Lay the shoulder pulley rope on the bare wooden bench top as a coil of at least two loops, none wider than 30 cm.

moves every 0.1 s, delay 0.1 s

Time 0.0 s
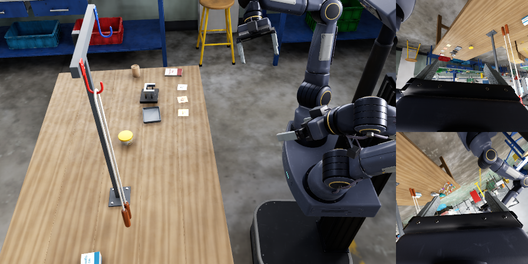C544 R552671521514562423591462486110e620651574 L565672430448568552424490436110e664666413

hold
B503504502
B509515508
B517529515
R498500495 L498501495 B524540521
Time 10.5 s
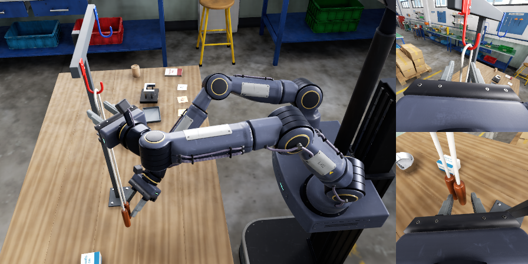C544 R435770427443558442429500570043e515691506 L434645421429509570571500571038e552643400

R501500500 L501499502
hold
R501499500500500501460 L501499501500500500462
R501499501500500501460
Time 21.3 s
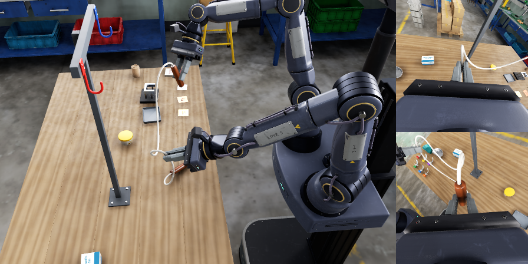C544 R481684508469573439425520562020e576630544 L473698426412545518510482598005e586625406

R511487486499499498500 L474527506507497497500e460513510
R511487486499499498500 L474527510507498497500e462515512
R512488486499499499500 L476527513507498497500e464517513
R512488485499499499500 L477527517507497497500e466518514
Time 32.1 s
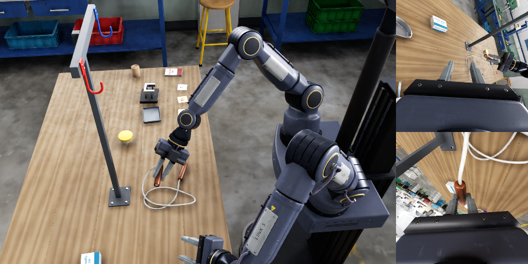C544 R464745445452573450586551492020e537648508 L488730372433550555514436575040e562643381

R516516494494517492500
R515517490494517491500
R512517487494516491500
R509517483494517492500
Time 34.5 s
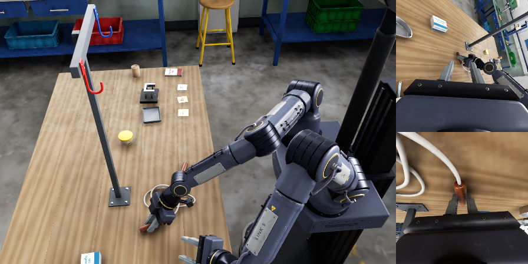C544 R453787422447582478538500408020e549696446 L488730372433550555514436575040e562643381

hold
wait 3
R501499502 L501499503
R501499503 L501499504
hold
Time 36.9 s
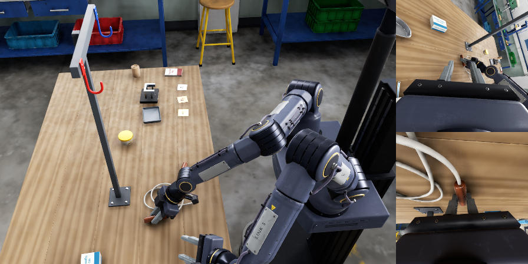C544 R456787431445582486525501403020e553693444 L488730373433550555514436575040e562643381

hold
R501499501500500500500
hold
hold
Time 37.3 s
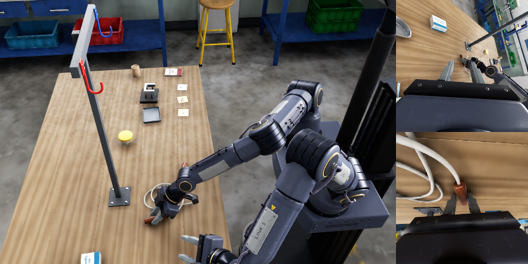C544 R456787431445582486525500403034e552693445 L488730373433550555514436575040e562643381

hold
R501498501
R502493502
R503486503
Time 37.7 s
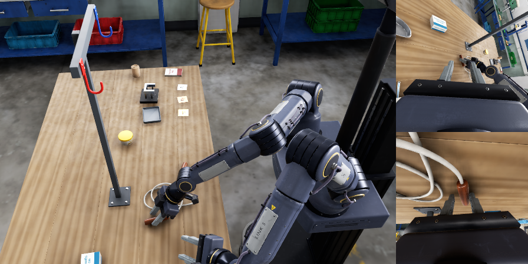C544 R456787431445582486525500403036e553693445 L488730373433550555514436575040e562643381

R506475506500498500500
R508467511500495500505
R509466520500490500500e491450525
R510472529500485500508e479447541
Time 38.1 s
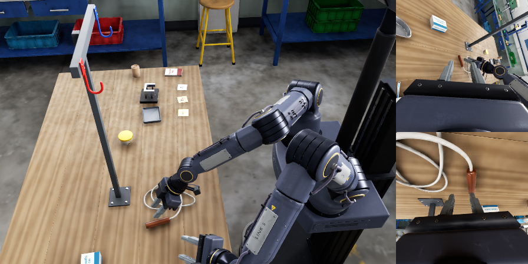C544 R459776434445582483530500405036e554683447 L488730373433550555514436575040e562643381

R512481535500482499500e473451552
R513487538500481499500e474461555
R515492539501481499500e478472550
R517495540501481499503e484480543 L501499501
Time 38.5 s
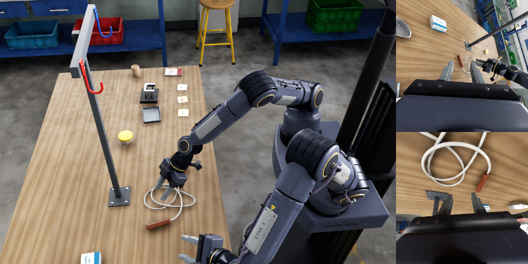C544 R463769448452582471552500415044e544662466 L488730373433550555514436575040e562643381

R518497542501480499500e487486537
R519499544501480499500
R518499544502481499500
R518499543502481498500
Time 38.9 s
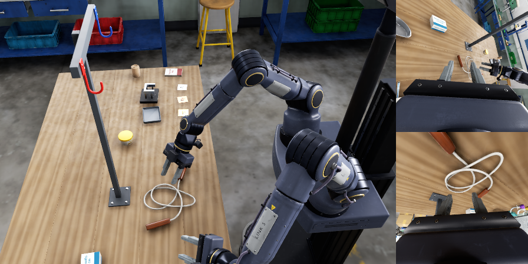C544 R470768465462584460573501432047e539655483 L488730373433550555514436575040e562643381

R518499542502481498500
R519501543501481498503
R519505542501481499500e489504524
R517509539501482499500e487509521
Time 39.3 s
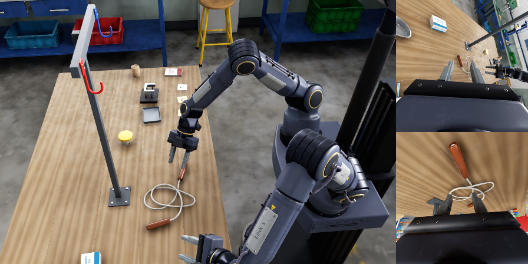C544 R477768482476585454589500454047e535653495 L488730373433550555514436575040e562643381

R515514533501484499500e485513519
R512516527500486499500e485516517
R509514519500489500500e488514512
R506509513500493500500
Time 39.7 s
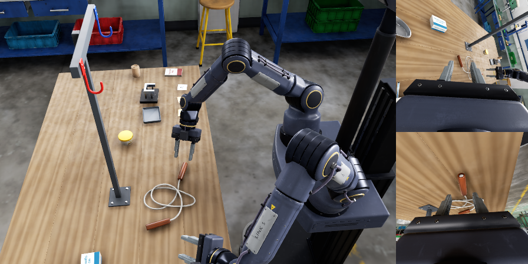C544 R483774495487586450597500475050e530657503 L488730373433550555514436575040e562643381

R503504505
hold
R501500500500500500500
R501499501
hold
R500501499
R500504496500500500497
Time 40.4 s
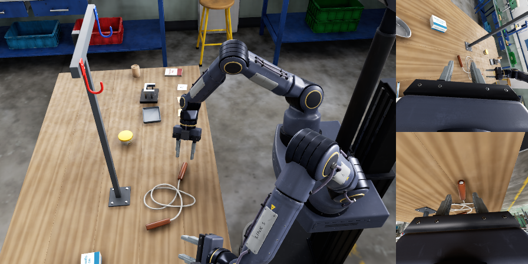C544 R484775497489586450598500479050e528660506 L488730373433550555514436575040e562643381

R500509493
R499513490
R499516487500501500500
R499517486500501501495
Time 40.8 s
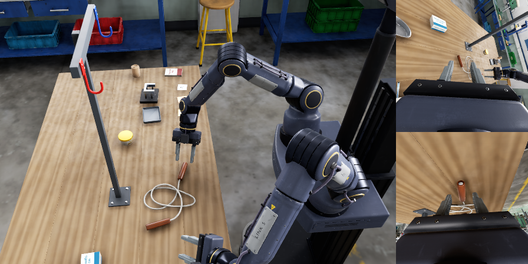C544 R483779494490586450598499479047e526662504 L488730373433550555514436575040e562643381

R499516487
R499514489
R499510492
R500506496
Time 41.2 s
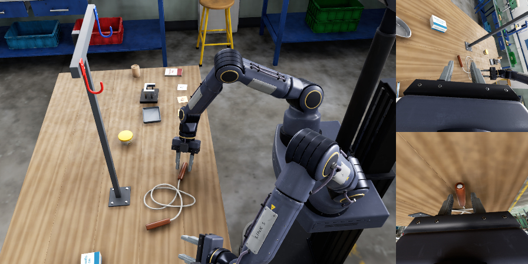C544 R482786489489586450598500478042e524667502 L488730373433550555514436575040e562643381

R501502498
hold
R501500500
R501500501500501500460
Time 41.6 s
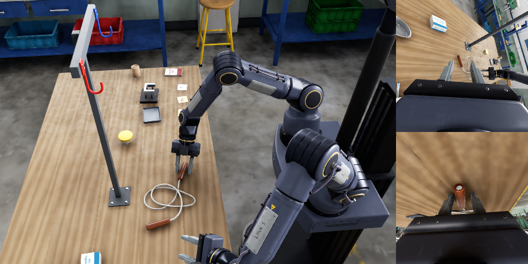C544 R482787487489586450598500478043e524668502 L488730373433550555514436575040e562643381

R501500501500501500460
R501500501500500500460
R500500500500500500462
R500500500
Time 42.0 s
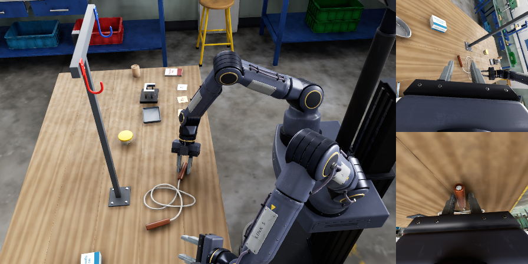C544 R482787487488586450597500478024e524668502 L488730373433550555514436575040e562643381

hold
hold
hold
R501499500500497500500
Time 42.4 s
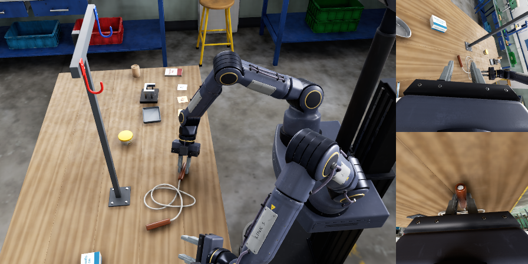C544 R482787487488586450597500477020e524668502 L488730373433550555514436575040e562643381

R500498499500494500500
R498496498500490500500e498506493
R496496497500486500500
R496497496500483500500
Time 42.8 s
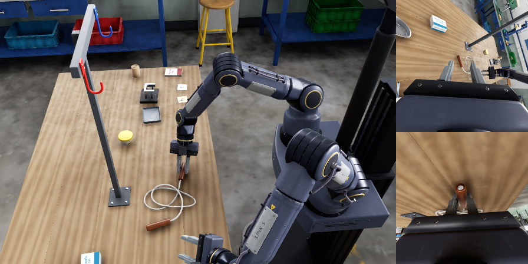C544 R482787486494586449599500488020e523669501 L488730373433550555514436575040e562643381

R495498496500481500500
R495499497499480500500
R495499497499480500500
R495499496500480500500
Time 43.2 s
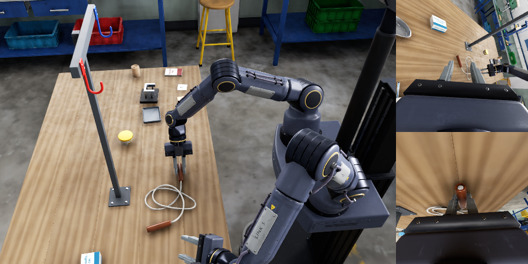C544 R479786485508586449599500515020e521674499 L488730373433550555514436575040e562643381

R495499496500480500500
R495500496500480500500
R495500496500481500500
R495500496500481500500
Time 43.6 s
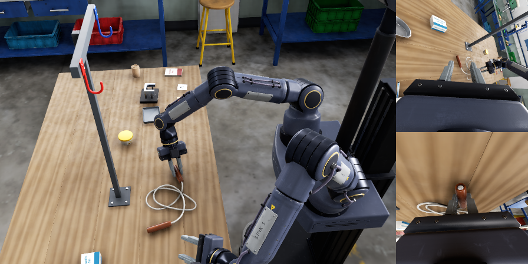C544 R477786483522586454590499543020e519680498 L488730373433550555514436575040e562643381

R495500496500481500500e495522496
R496501497499482500500e496523495
R497502498499484501500
R498502499500489501500
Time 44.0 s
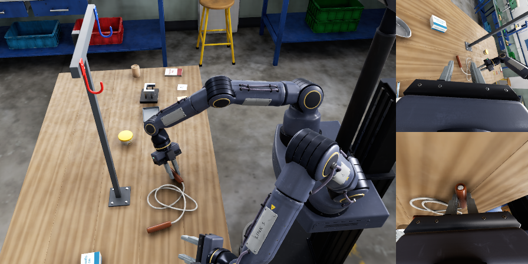C544 R475787481534586461576499565021e517688496 L488730373433550555514436575040e562643381

R499501499500493500500
hold
R500500500
hold
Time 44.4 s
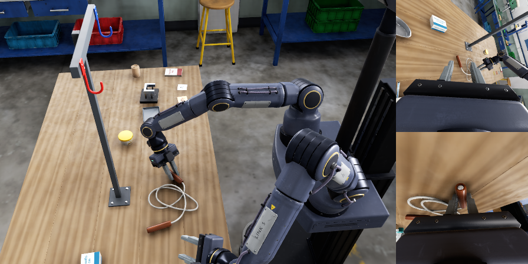C544 R474787481537586464570500571021e517693496 L488730373433550555514436575040e562643381

hold
hold
hold
R501500500500500500516
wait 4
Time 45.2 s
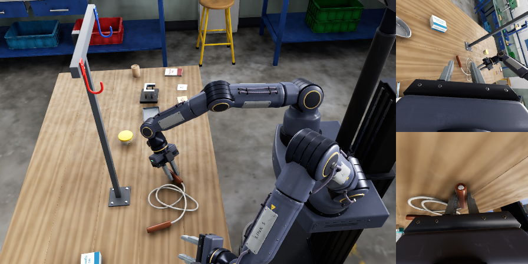C544 R474787481537586464570499571030e517693496 L488730373433550555514436575040e562643381

R501500500
R501497501
R500493502
R497484504
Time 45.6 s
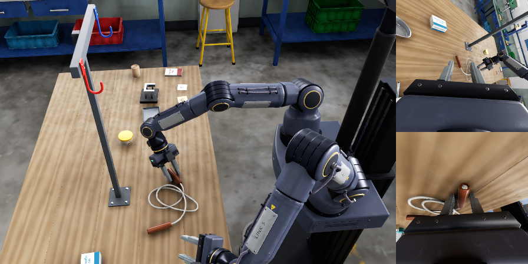C544 R474787481537586464570499571037e517693496 L488730373433550555514436575040e562643381

R495474507
R493465509
R492460509
R493458509
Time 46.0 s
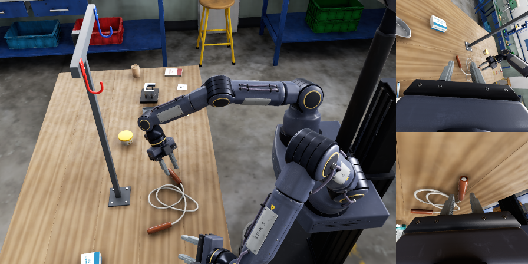C544 R471778483537586464570500571037e517688498 L488730373433550555514436575040e562643381

R493457509
R493457509
R493459509
R493460509
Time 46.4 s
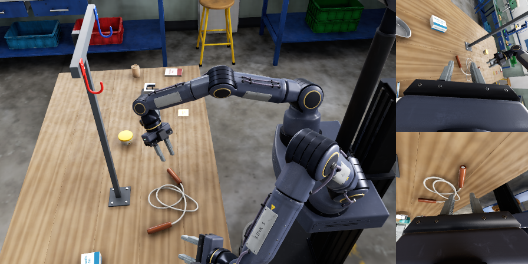C544 R468761486537586464570500571037e519680501 L488730373433550555514436575040e562643381

R494464508
R496472506
R498481504
R499489503
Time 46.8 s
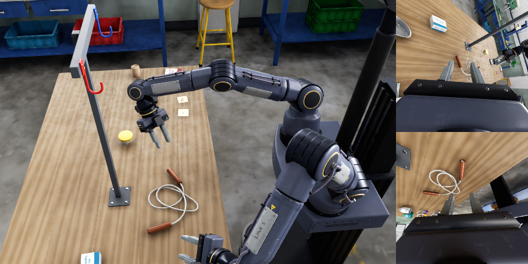C544 R465746489537586464570500571037e519677504 L488730373433550555514436575040e562643381

hold
hold
R502499500
hold
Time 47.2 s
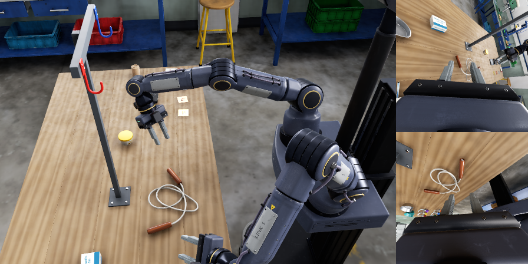C544 R464744490537586464570499571037e519677505 L488730373433550555514436575040e562643381

hold
hold
hold
hold
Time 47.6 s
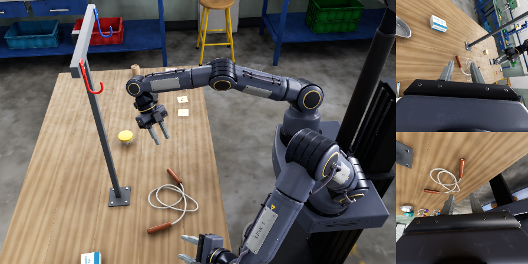C544 R464743489537586464570500571037e519676505 L488730373433550555514436575040e562643381

hold
hold
hold
hold
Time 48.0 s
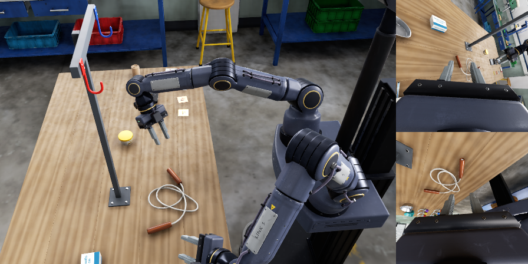C544 R464744489537586464570499571037e519676505 L488730373433550555514436575040e562643381

done
